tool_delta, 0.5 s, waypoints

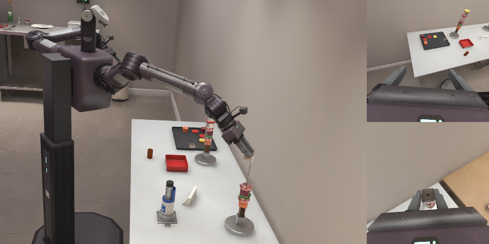R 308 611 1301, 68 69 -26, -36 0 -93, 33. L -347 576 2311, 73 67 -15, -21 0 -98, 110. Base. Camera 950, 4 37 93, 100 -10 0

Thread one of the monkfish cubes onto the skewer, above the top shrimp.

R500501512500500500499 L500500499500500500500
